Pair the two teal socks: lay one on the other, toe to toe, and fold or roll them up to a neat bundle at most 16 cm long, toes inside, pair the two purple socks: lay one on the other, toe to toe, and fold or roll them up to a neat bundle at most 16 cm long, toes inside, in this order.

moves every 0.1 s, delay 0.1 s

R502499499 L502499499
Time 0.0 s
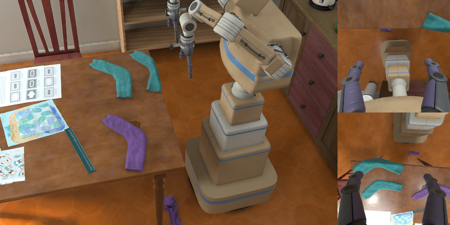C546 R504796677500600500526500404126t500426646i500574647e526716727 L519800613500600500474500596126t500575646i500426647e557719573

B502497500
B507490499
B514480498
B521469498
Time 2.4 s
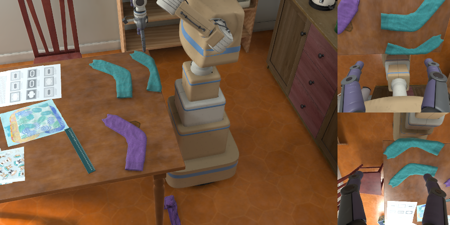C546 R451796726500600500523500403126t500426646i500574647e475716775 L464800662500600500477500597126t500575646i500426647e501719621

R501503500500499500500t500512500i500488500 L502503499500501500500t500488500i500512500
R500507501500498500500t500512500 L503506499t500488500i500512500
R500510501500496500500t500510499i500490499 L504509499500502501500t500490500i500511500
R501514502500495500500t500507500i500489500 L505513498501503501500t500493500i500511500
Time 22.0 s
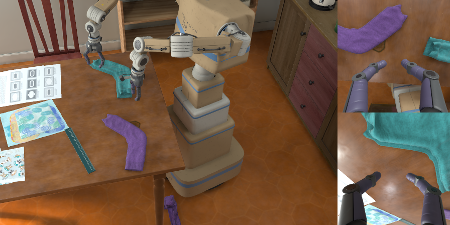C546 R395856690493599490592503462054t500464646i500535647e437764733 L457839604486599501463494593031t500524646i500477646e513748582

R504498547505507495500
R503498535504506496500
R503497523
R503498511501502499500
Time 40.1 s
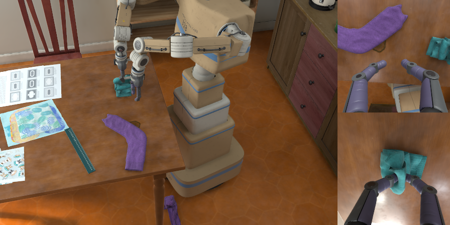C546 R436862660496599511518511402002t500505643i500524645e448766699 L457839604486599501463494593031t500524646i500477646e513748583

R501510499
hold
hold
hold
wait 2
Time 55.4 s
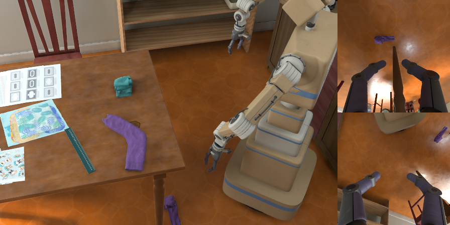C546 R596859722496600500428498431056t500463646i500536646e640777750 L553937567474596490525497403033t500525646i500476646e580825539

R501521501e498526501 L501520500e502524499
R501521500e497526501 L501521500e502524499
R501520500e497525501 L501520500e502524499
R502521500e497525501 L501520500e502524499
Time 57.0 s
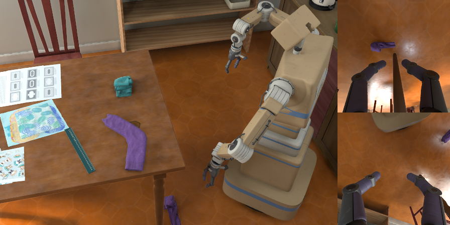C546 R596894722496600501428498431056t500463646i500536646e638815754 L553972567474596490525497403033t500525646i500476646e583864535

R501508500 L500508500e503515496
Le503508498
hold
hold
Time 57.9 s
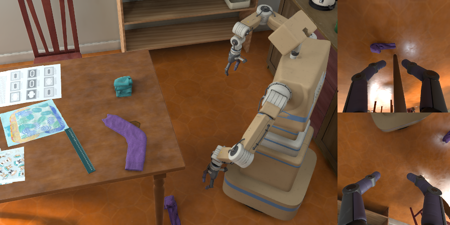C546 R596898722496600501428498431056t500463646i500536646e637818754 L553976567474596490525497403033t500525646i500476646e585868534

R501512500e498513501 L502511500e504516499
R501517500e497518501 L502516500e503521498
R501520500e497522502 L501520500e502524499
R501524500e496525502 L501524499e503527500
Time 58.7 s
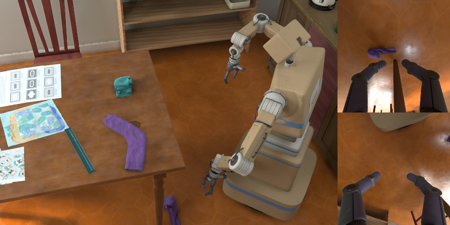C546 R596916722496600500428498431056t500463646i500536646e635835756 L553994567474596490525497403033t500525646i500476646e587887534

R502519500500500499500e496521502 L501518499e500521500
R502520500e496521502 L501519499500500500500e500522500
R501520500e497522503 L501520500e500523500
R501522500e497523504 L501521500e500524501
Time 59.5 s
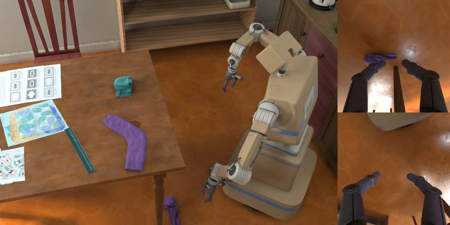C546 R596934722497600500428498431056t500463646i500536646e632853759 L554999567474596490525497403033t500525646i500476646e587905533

R501522500e496524504 L501521500e500524500
R501522501e496524504 L500521500e500524501
R501521500e496523504 L500520500e499523501
R501521500e496523504 L500521500e499523501
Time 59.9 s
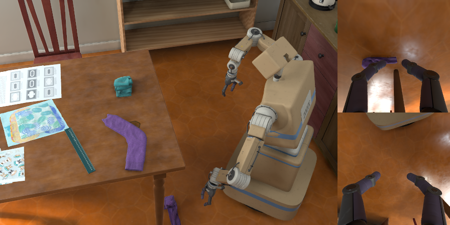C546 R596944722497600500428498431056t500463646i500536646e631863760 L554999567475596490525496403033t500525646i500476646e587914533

R501520500e496521504 L500519500e500522500
R501520501e496521504 L500520501e500523500
R500520500e496522504 L500520501e500524500
R500519500500500501500e496523504 L499519501e500523500
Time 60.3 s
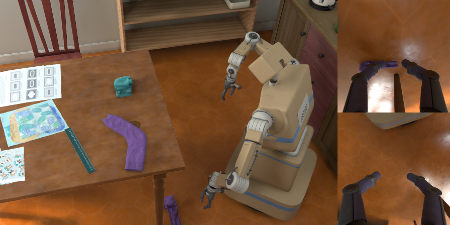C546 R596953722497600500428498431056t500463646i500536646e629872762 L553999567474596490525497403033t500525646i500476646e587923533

R500515500e496519504 L499515500e500519499
R501510500e497514503 L499511500e500516498
R501505500 L499505501500500501500e501510499
Le502505500
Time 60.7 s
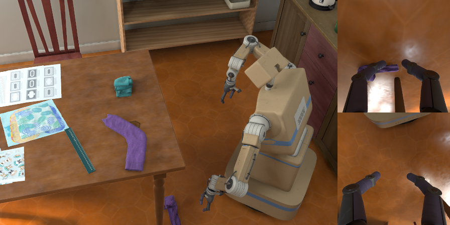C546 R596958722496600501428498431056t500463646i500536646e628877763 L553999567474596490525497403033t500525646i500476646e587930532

R501499500
hold
hold
B502502500
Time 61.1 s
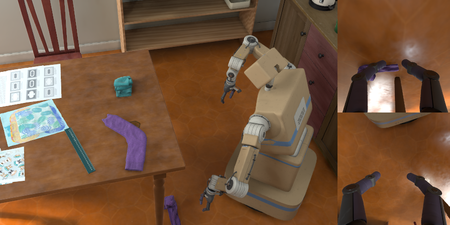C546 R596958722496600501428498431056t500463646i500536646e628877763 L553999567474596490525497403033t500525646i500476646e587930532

B508508501
B519517503
B529527506
B538535507
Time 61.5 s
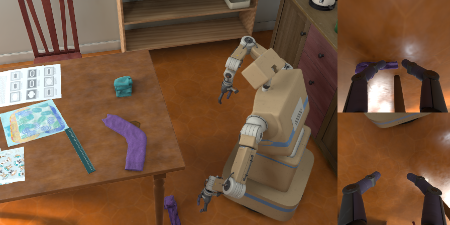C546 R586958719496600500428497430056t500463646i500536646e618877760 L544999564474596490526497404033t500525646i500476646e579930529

B541538507
B542538507
B538535507
B531529506
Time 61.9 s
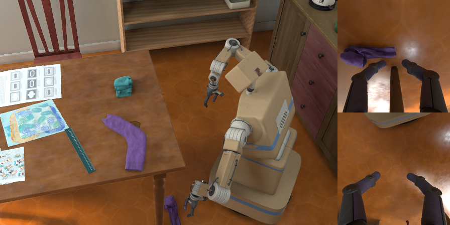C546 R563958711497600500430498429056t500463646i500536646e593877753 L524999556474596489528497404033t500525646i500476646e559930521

B522521504
B510510502
hold
hold
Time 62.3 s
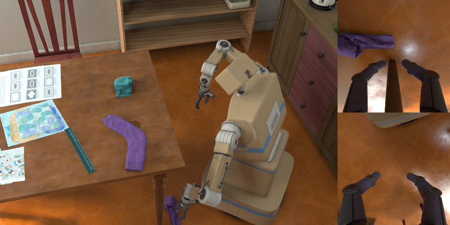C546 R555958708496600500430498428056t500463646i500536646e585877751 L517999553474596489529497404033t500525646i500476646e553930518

hold
hold
L500499500
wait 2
L499505502
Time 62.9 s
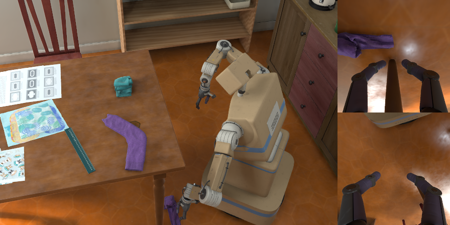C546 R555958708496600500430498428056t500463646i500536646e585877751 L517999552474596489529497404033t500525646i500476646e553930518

L497514505501501500500
L495527508501501501500
L493537511502501501500
L493541511502501501500
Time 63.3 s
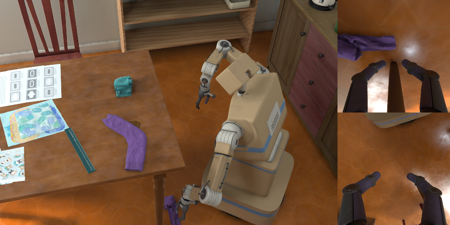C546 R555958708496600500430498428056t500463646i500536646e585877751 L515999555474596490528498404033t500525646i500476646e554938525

L495537508501501502500
L498529505
L500520502500501501500
L500509500
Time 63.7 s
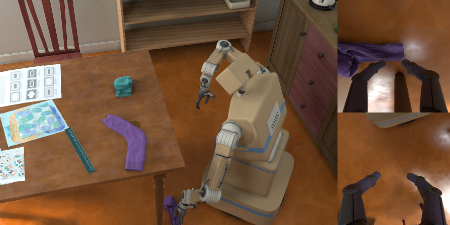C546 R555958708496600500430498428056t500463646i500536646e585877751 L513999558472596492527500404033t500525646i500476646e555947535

hold
L500499500
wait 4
L500498499
L499498499
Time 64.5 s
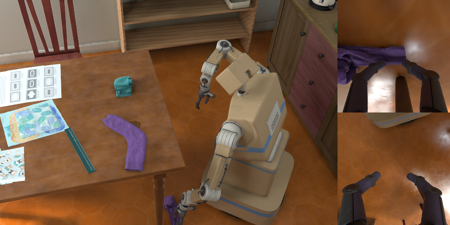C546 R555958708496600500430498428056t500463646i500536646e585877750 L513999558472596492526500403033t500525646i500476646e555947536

hold
hold
hold
L500500500
L500502500
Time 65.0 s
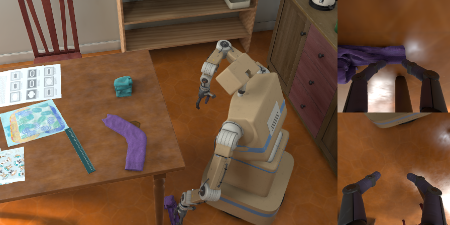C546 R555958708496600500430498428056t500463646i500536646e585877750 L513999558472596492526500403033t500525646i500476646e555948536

L501504500
L500504500
L500504500
L500504500
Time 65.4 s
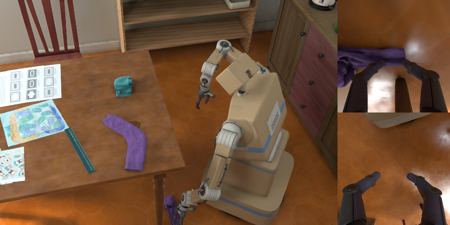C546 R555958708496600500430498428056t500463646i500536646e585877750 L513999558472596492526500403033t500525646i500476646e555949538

L500504500
L500504500
L501505500
L501505500
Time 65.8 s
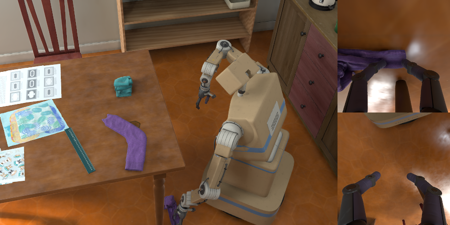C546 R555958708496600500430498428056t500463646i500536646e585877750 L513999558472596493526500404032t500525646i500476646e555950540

L500498500
L501498500
Lt500499500
Li500499501
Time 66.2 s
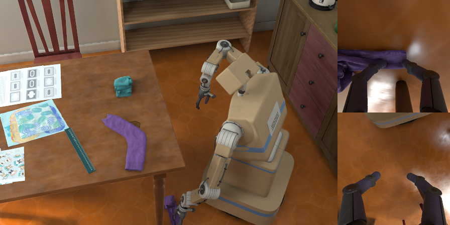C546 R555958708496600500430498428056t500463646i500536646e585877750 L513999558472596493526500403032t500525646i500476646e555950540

Li500499501
hold
Lt500495500i500504501
hold
L501500499t500496500i500505500
Lt500495500i500506499
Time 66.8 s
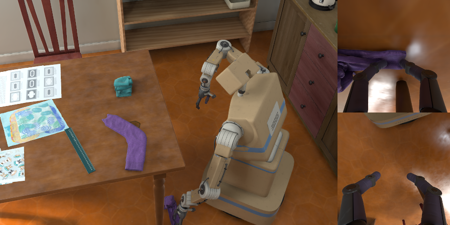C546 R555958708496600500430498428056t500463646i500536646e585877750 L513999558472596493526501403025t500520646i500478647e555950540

Li500502499
Lt500495500i500501500
L500500499t500495500
L500500499t500495500
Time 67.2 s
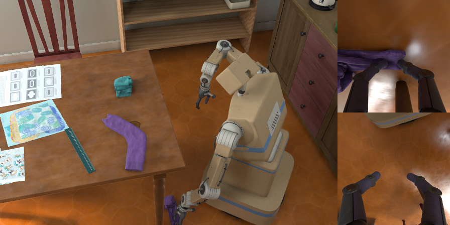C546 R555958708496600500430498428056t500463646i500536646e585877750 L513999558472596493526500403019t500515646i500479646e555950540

Lt500495500
Lt500495500
Lt500495500
Lt500494500
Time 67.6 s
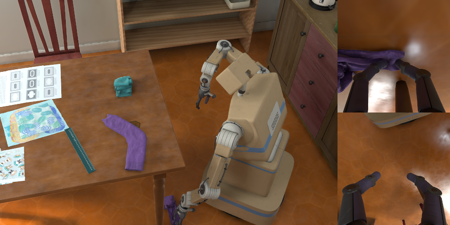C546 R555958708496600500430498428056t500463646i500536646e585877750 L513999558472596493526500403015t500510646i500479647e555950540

Lt500494500
Lt500494500
Lt500494499
Lt500487493i500519493
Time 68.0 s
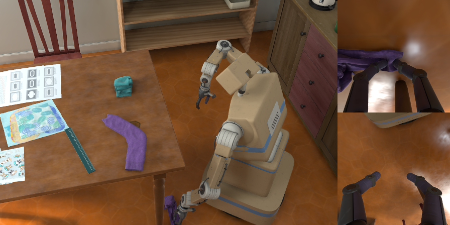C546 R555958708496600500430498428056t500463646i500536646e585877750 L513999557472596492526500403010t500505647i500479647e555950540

Lt500477485i500536482
Lt500473479i500543472
Lt500476483i500538477
Lt500474481i500541474
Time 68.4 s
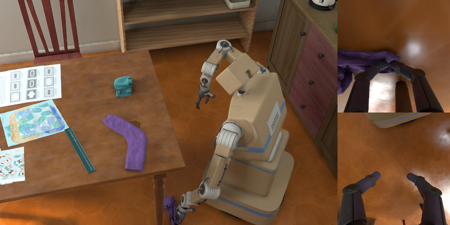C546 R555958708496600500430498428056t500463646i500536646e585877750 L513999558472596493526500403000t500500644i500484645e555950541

L500500500
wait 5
L500500500
hold
hold
L500493500
L500484500
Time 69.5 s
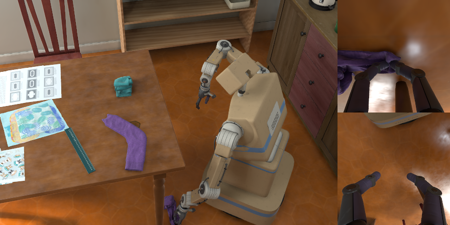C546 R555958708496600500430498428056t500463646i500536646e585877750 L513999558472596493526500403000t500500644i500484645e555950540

L500469499t500476483i500539477
L500457499t500481488i500532484
L500451500t500483490i500528487
L499452500t500480487i500532483
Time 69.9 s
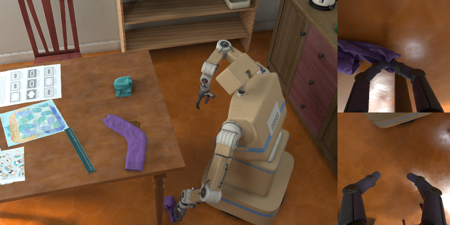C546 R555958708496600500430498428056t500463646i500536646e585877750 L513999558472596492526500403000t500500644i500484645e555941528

L499462500t500477484i500536479
L500474500t500475482i500539476
L500487500t500474481i500541474
L500494500
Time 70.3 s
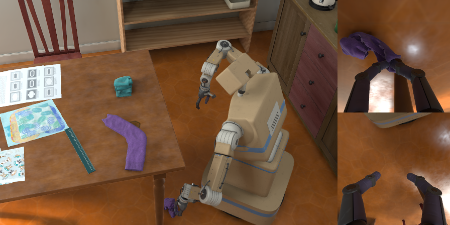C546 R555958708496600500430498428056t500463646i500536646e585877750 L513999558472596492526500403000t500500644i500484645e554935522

Lt500476483i500538477
Lt500481488i500531484
Lt500486492i500523490
Lt500489494i500519492
hold
B497498500
B489491499
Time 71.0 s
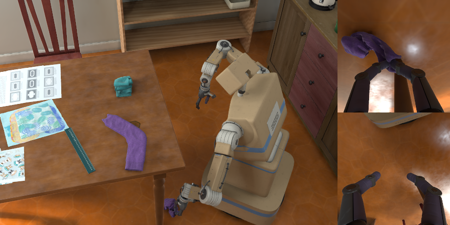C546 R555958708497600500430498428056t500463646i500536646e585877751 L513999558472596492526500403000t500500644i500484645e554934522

B478480498
B467471498
B459464498
B456462497
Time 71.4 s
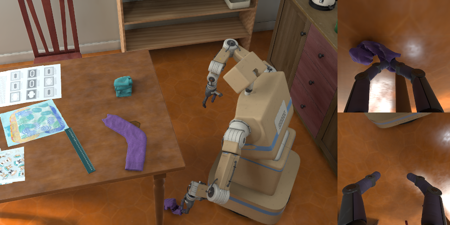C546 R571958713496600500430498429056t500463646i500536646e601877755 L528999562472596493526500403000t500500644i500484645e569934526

B455461497
B459465497
B466470498
B477480499
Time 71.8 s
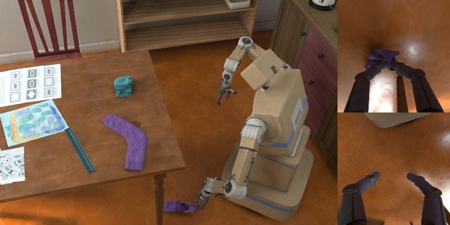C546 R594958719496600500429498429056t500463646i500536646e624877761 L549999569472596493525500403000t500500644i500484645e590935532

B489491499
hold
hold
hold
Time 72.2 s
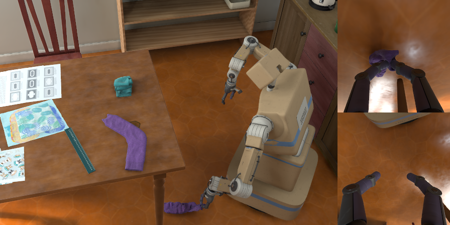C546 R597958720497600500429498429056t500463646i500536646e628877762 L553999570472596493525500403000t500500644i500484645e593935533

hold
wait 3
R501498500 L500497500
R501494500e501497499 L499494500e501498501
R500490500e502492499 L499490501e503495502
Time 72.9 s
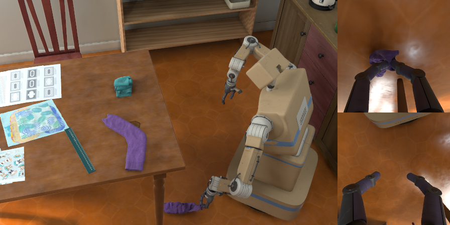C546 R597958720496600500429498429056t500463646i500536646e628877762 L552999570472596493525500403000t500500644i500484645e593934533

R500487500e502488498 L500487501e504492502
R501485500e503487498 L500484500e504489502
R501481500500500501500e504483497 L500481500500500501500e504485501
R501478501e504480497 L500478501e504483501
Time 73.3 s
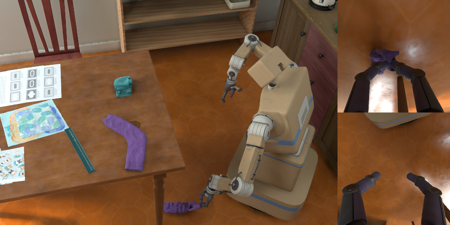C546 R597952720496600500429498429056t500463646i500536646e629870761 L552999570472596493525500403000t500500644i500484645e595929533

R501475501e504479497 L500475501e503481501
R501472500e504477496 L500471500e503479500
R501472500e504476496 L500472500e503479500
R501474500e503478496 L500474500e503480500
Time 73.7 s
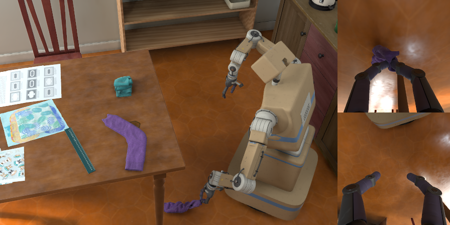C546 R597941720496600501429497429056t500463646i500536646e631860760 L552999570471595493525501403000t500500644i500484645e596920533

R501477500e503480496 L500477500e503482501
R501478500e503480496 L501477500e503481501
R501479500e502480496 L501478500e503481502
R501477500e503479496 L501477500e503481502
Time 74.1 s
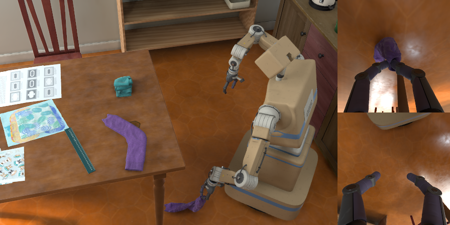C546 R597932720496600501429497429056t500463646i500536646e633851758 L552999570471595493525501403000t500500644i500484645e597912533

R501477500e503479496 L500476500e503481502
R501476500e503479496 L500475500e502480501
R501477500e502480496 L500477500e502481502
R501479500e502480496 L501479500e502482502
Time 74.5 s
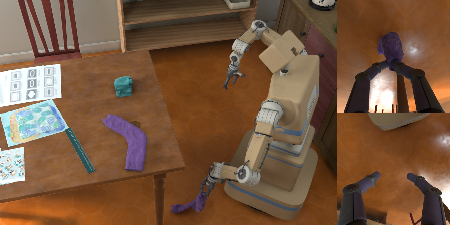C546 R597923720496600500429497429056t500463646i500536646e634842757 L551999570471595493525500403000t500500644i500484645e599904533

R501479500e502480496 L501478500e502481502
R501477500e502479496 L501476500e502480501
R501477501e502480496 L501477500e502481502
R501478501e502480496 L500477500e502481502
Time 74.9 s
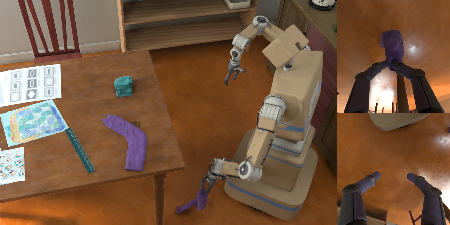C546 R597914720496600500429497429056t500463646i500536646e636833756 L552995570471595493525500403000t500500644i500484645e600895534

R501479500e502480496 L501478500e502481502
R501478500e501480496 L501478500e502481502
R501477500e502479496 L501477500e502481502
R501476500e502478496 L500475500e501479502
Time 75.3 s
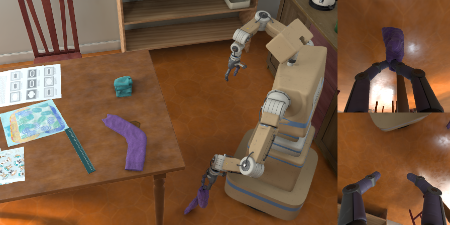C546 R597905720496600501429497429056t500463646i500536646e637825755 L552987570471595493525500403000t500500644i500484645e601887534

R502476500e502478496 L500475500e501479501
R502479500e501481497 L501479500e502482502
R501478500e501480497 L501478500e502481502
R501478500e501480496 L501477500e501480502
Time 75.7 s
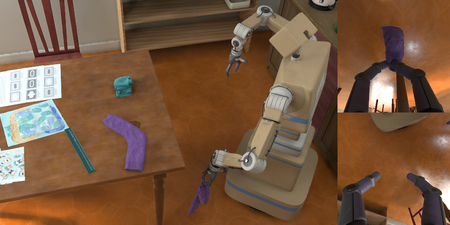C546 R597896720496600500429497429056t500463646i500536646e638816754 L552978570471595493525500403000t500500644i500484645e602878534

R501476501e501478496 L501476500e501479502
R501477501e501479497 L502477500e502480502
R501476500e501478496 L501475500e502479502
R502477500500500500500e501478496 L501475500e501479502
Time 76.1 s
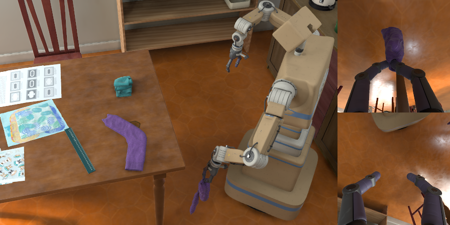C546 R597887720496600500429497429056t500463646i500536646e639807752 L552968570471595493525500403000t500500644i500484645e602869535

R502478500e501479497 L501477500e501480502
R501477500e501479497 L501477500e501480502
R501477500e501479497 L501477500e501480502
R501477500e501479497 L501476500e501480502
